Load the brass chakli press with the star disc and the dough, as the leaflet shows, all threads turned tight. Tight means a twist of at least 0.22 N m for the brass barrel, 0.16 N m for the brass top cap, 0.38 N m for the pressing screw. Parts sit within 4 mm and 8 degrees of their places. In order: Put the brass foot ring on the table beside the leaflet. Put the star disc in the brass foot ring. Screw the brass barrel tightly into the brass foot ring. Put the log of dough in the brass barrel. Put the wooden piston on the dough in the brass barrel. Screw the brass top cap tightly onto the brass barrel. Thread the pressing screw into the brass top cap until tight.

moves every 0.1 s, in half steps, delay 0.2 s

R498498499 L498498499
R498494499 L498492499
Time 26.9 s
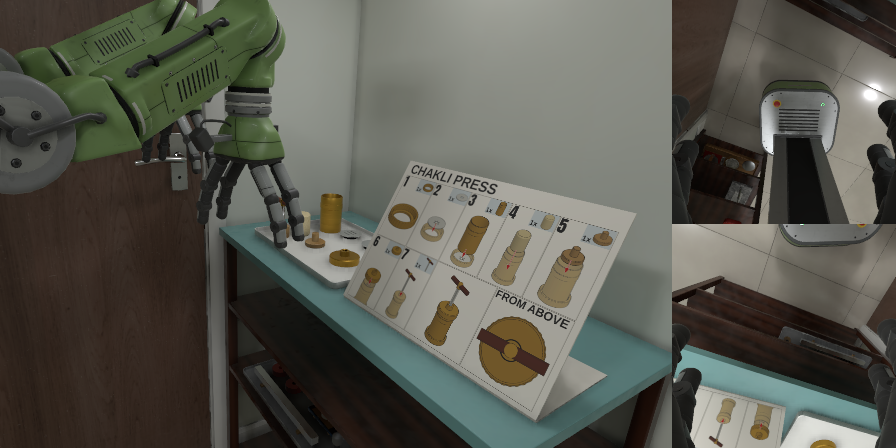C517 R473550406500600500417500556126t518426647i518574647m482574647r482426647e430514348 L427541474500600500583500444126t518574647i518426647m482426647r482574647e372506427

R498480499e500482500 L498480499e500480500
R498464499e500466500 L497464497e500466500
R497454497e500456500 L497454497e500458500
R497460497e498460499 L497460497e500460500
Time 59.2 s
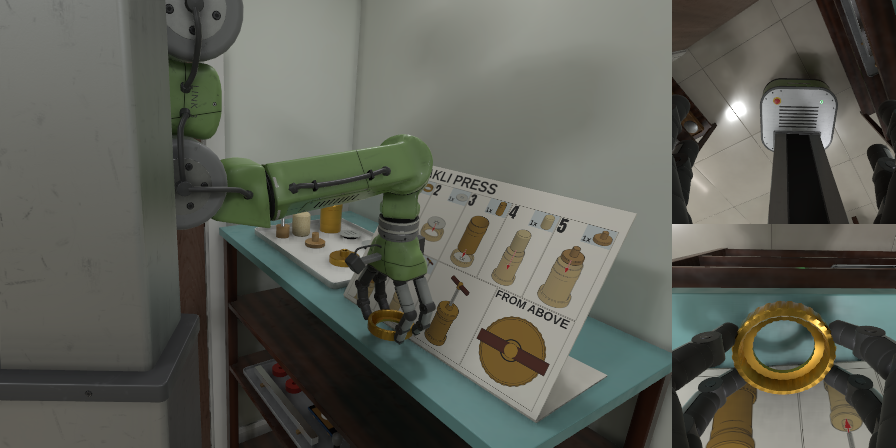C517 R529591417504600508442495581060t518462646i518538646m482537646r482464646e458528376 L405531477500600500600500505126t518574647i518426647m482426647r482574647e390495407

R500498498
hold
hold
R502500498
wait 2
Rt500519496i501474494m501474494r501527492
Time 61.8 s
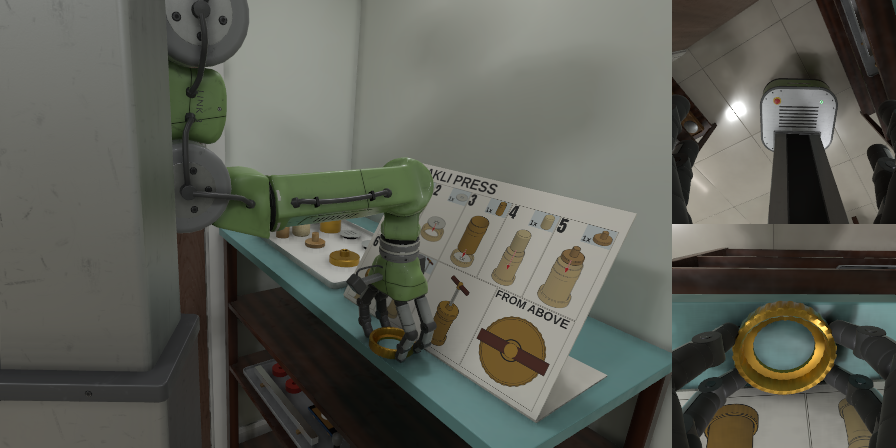C517 R529599417504600508442496581063t519461646i518540646m482540646r482463646e459529376 L405531477500600500600500505126t518574647i518426647m482426647r482574647e390495407

Rt500498500i500501500m500501500r500498500
Rt500494500i500505500m500505500r500493500
Rt500489500i500511500m500510500r500488500
R500500498t500488500i500508500m500508500r500491500
Rt500491500i500504500
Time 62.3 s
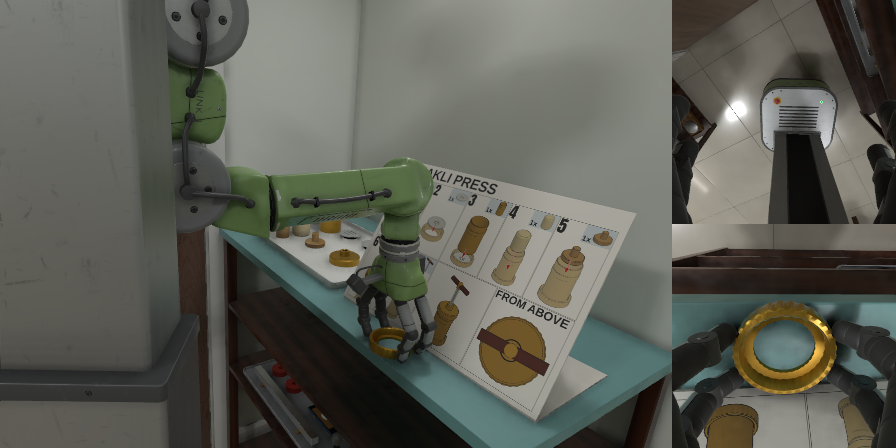C517 R529599417504600508442496581070t519457646i518543647m482543646r482458646e459529376 L405531477500600500600500505126t518574647i518426647m482426647r482574647e390495407

Rt500495500m500501500
hold
R500498498t500499500
R500488498t500501501r500500501
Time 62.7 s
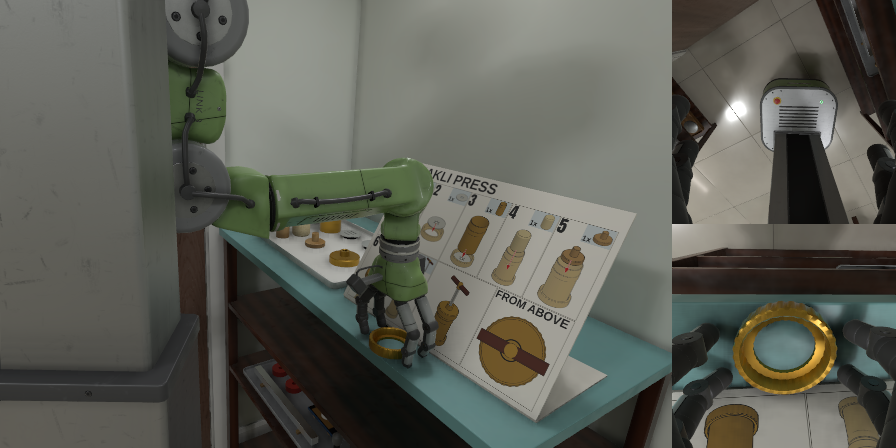C517 R529599417504600508442496581087t519447646i518549647m482549647r482451646e459529376 L405531477500600500600500505126t518574647i518426647m482426647r482574647e390495407

R500476498t500503501
R500462498t500504500
R500450498
R500452500t500502500
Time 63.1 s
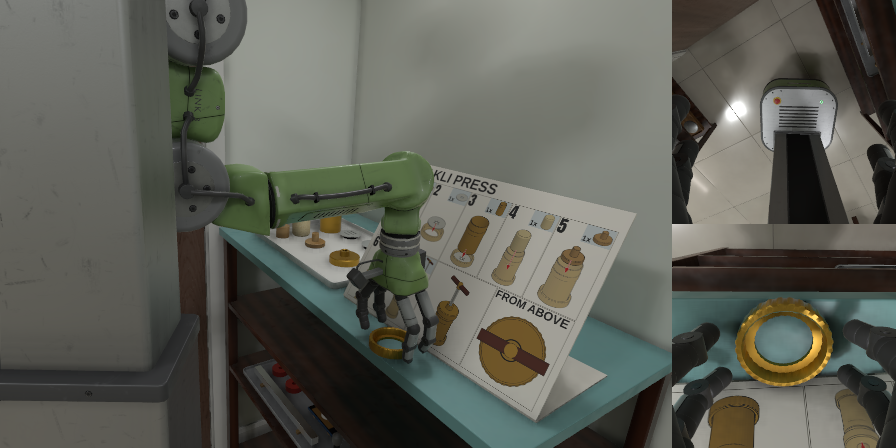C517 R529594417504600508442496581085t519449647i518549647m482549647r482451647e459529376 L405531477500600500600500505126t518574647i518426647m482426647r482574647e390495407

R500462500
R500480498
R502492498
hold
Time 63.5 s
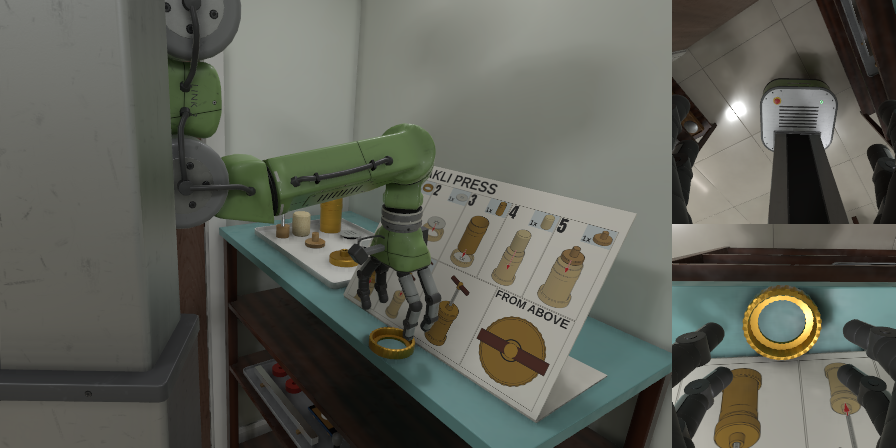C517 R529586417504600508442496581083t519451647i518549647m482549647r482451647e459528376 L405531477500600500600500505126t518574647i518426647m482426647r482574647e390495407

hold
hold
B500501496
B501502490
B502504482
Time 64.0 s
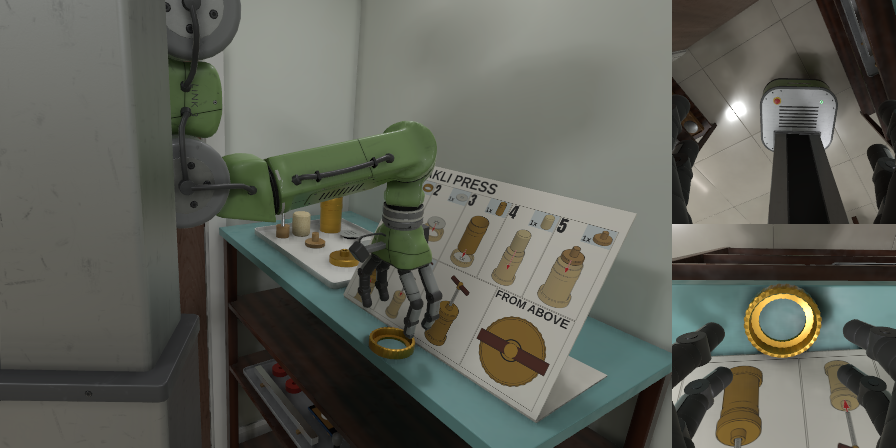C517 R529586417504600508442496581083t519451647i518549647m482549647r482451647e459528376 L405531477500600500600500505126t518574647i518426647m482426647r482574647e390495407

B502505474
B503507466
B503508460
B504510453
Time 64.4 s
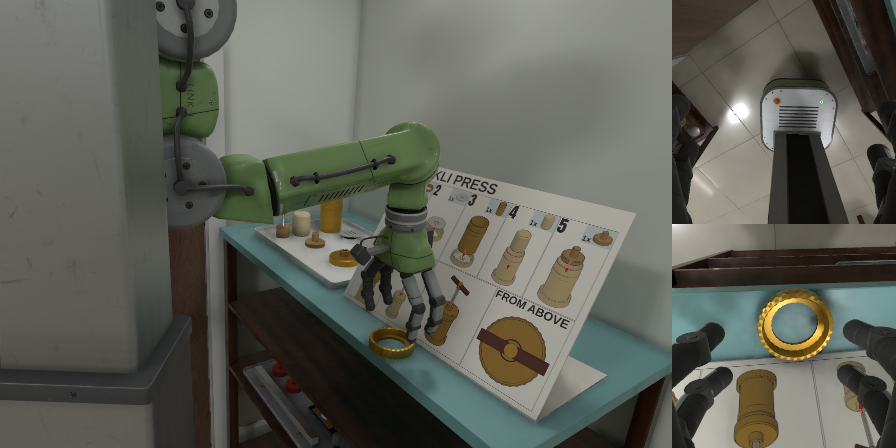C517 R531586412504600508447496585083t519451647i518549647m482549647r482451647e457528375 L411531479500600500600500499126t518574647i518426647m482426647r482574647e391495411

B505511447
B506512441
B506512436
B506513430
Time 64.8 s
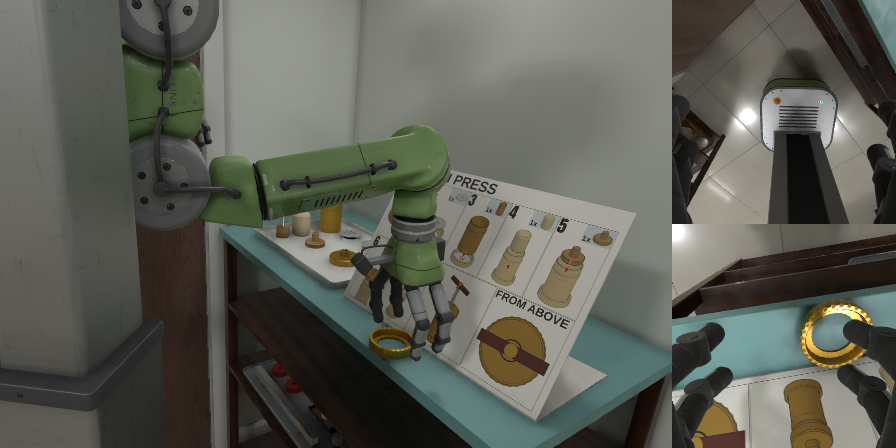C517 R532586399506600507459496591083t519451647i518549647m482549647r482451647e454528373 L423531483500600500599500485126t518574647i518426647m482426647r482574647e394495419

B507515426
B507516422
B507516420
B508516416
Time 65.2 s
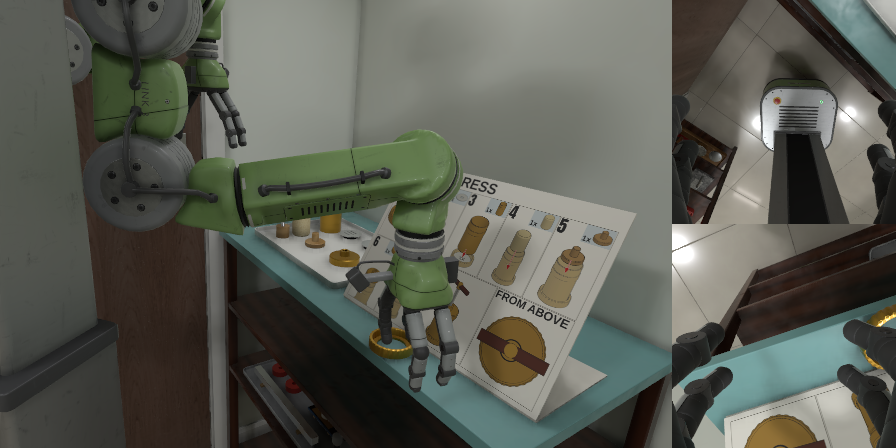C517 R531586381507600506479496598083t519451647i518549647m482549647r482451647e449528372 L441531486500600500594500465126t518574647i518426647m482426647r482574647e400495429

B508517415
B508517415
B508517414
B509517414
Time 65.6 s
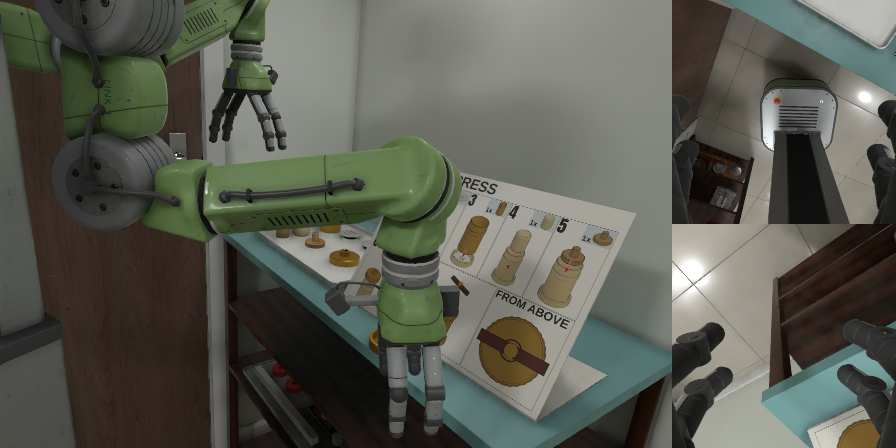C517 R524586361508600504504496600083t519451647i518549647m482549647r482451647e443528372 L463531484500600500582500443126t518574647i518426647m482426647r482574647e409495439

B508517414
B508517416
B507516420
B507515423
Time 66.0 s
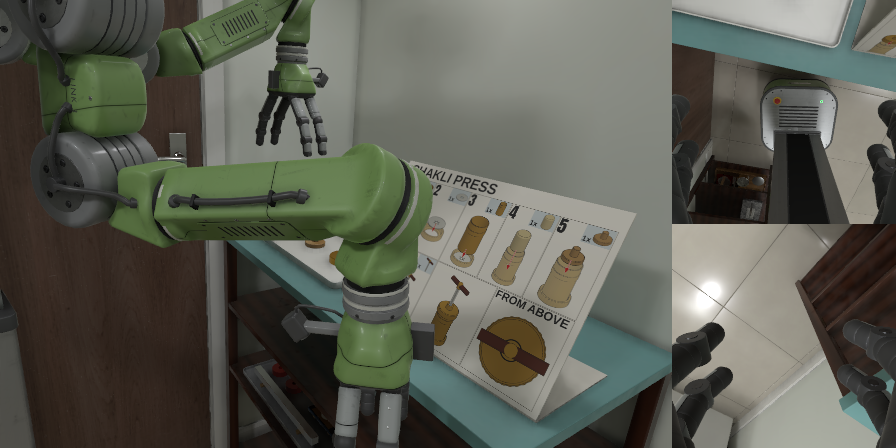C517 R513586342509600502529496596083t519451647i518549647m482549647r482451647e437528373 L485531477500600500565500424126t518574647i518426647m482426647r482574647e421495447

B507514426
B507514430
B506513435
B505512441
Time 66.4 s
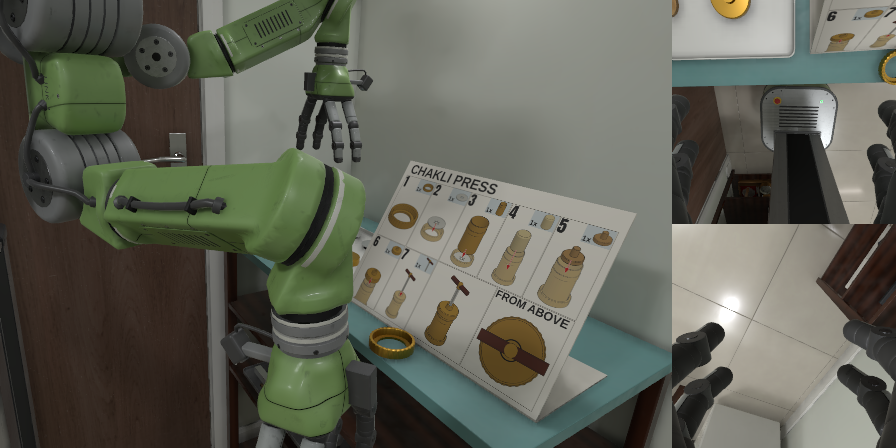C517 R499586328509600500550496587083t519451647i518549647m482549647r482451647e432528375 L502531466500600500546500411126t518574647i518426647m482426647r482574647e433495451

B505511446
B504510453
B503508459
B503507466
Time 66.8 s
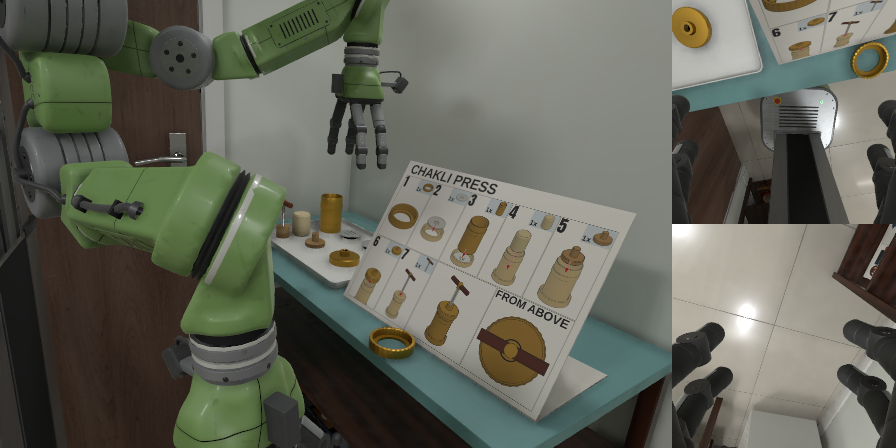C517 R487586320509600498564496577083t519451647i518549647m482549647r482451647e429528378 L513531455500600500531500405126t518574647i518426647m482426647r482574647e442495452

B503505474
B502504481
B501502489
R498500500
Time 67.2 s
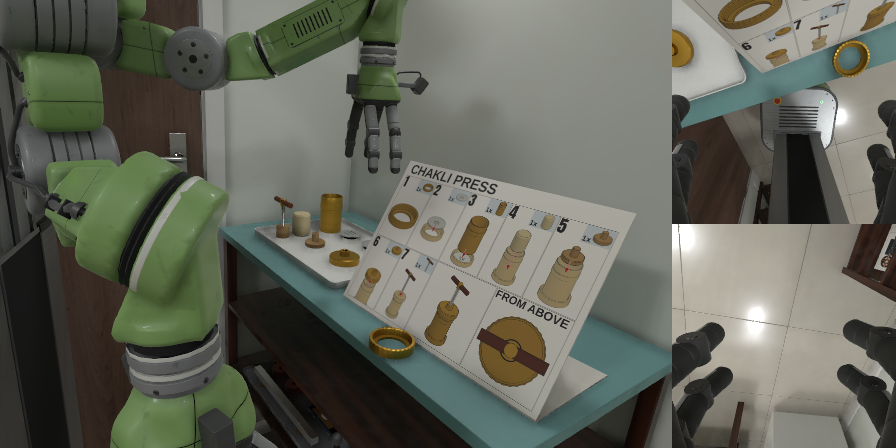C517 R479586316509600497570496571083t519451647i518549647m482549647r482451647e427528379 L518531449500600500522500402126t518574647i518426647m482426647r482574647e447495452

hold
hold
hold
hold
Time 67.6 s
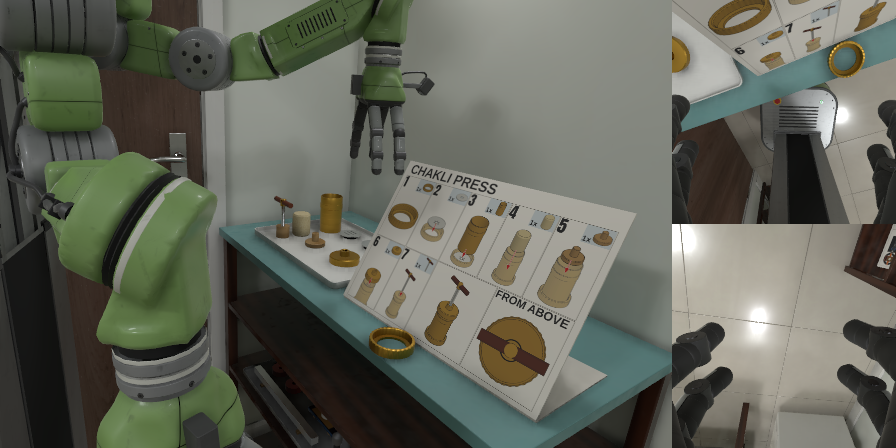C517 R478586316509600497571496570083t519451647i518549647m482549647r482451647e427528379 L519531448500600500520500402126t518574647i518426647m482426647r482574647e447495452

hold
E511504
E537512
E571523
E603533
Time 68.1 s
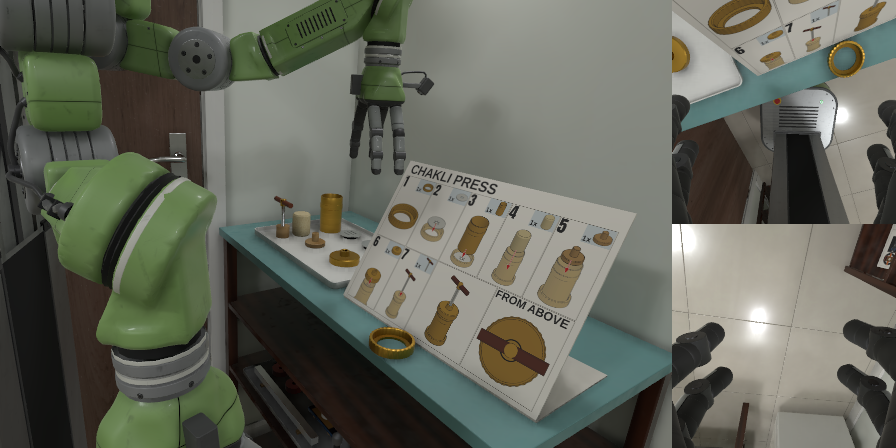C517 R478586316509600497571496570083t519451647i518549647m482549647r482451647e427528379 L519531448500600500520500402126t518574647i518426647m482426647r482574647e447495452

E623539
E627540
E614536
E585527
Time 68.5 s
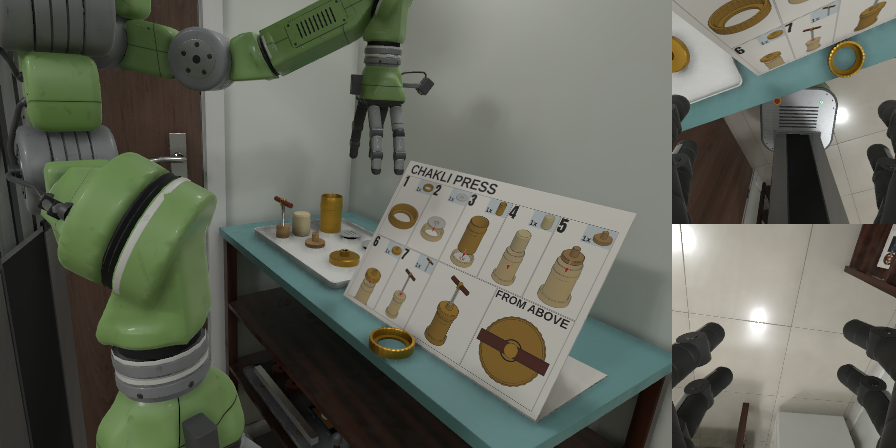C517 R478586316509600497571496570083t519451647i518549647m482549647r482451647e427528379 L519531448500600500520500402126t518574647i518426647m482426647r482574647e447495452

hold
hold
hold
hold
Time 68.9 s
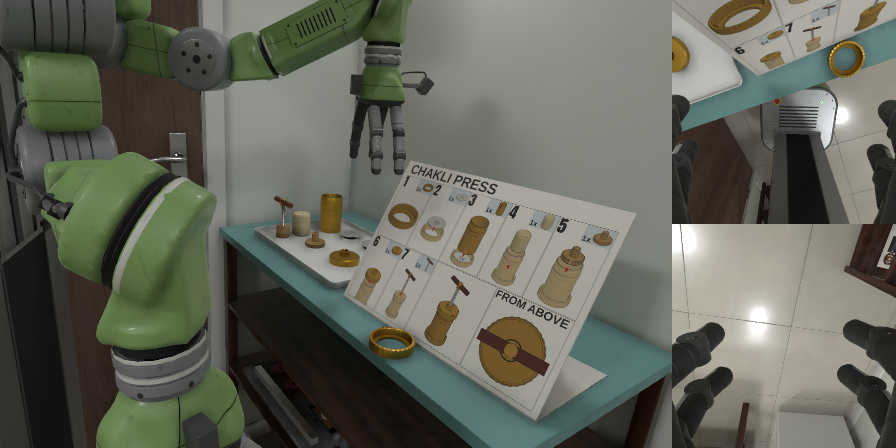C517 R478586316509600497571496570083t519451647i518549647m482549647r482451647e427528379 L519531448500600500520500402126t518574647i518426647m482426647r482574647e447495452

hold
hold
hold
R496496496t500495500i500504500m500505500r500495500 L485508505t500495500i500505500m500505500r500495500
R491494492499500501500 L469516513500498500500t500490500i500510500m500510500r500490500
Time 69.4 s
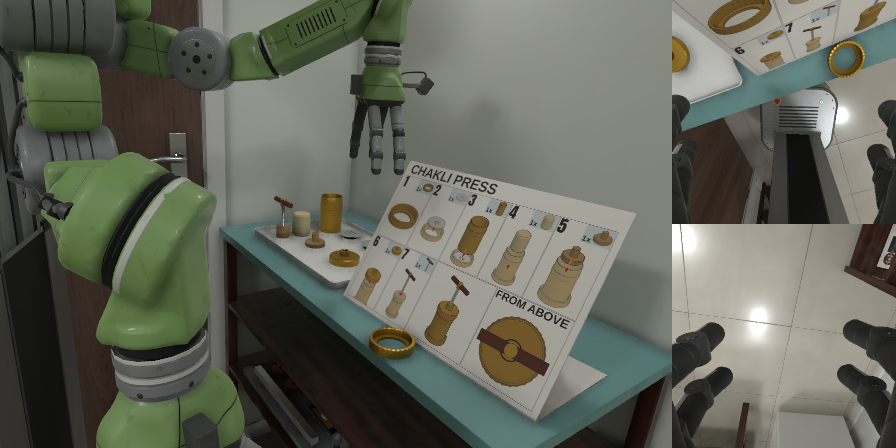C517 R478586316509600497571496570083t519451647i518549647m482549647r482451647e427528379 L519531448500600500520500402126t518574647i518426647m482426647r482574647e447495452

R485494489497502506500i500504500 L457528531500494500500t500488500i500512500m500512500r500488500
R481496488495504509500 L452536551500492500500t500490500i500511500m500511500r500489500
R477496484493504510500e499498499 L455544573500492500500t500493500i500511500m500511500r500489500e459540511
R472498480492504512500e503498497 L465546588500492500500t500495500i500511500m500511500r500489500
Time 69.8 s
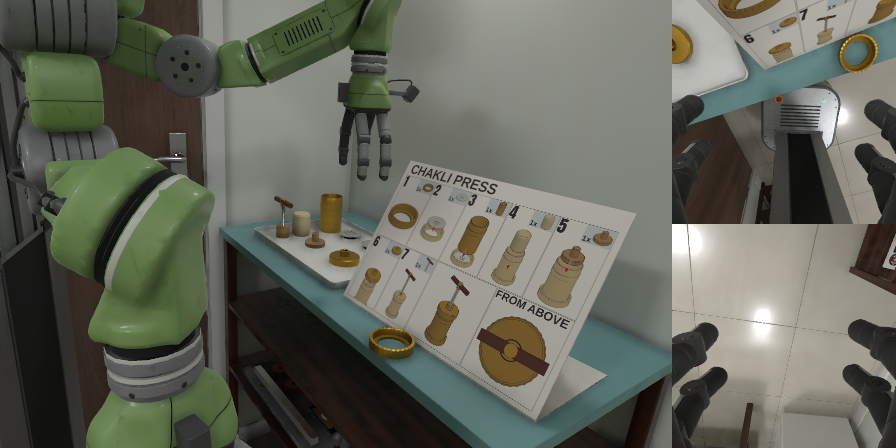C517 R476586314505600495572500569092t519446647i518554647m482553647r482447647e428528379 L511537454500600500524500403106t518561647i518439647m482439647r482561647e439500454

R468498476491504516500e504500496 L477548596500490500500t500495500i500511500m500511500r500489500
R465498473488506519500e503502494 L485546598501490501500t500494500i500511500m500511500r500489500e493516513
R461498469485506522500 L494542601501490501500t500493500i500510500m500510500r500490500e505506515
R456496465483506525500 L500540600503490500500t500492500i500504500m500504500r500496500e513502518
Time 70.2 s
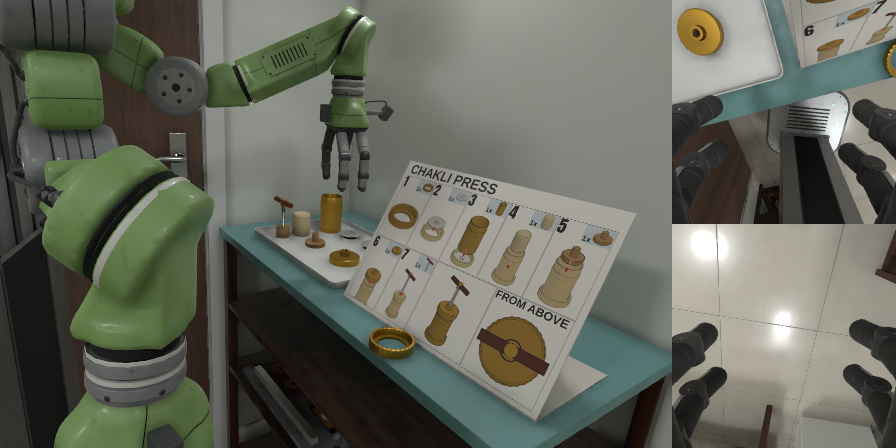C517 R469585309494599488574512566092t519446647i518554647m482554647r482447647e429528378 L506547474500600499530499405085t518554647i518452647m482452647r482548647e435507456

R450490459480508528500 L505542600501490499500t500491500i500504500m500504500r500496500
R449486458477508528500 L508542600501490499500t500502500i500502500m500502500r500498500
R445482457474506531500 L514544600503490500500t500494500i500516498m500516498r500484498
R443476456473506532500 L519544597503490500500t500500499i500501500m500501500r500499500
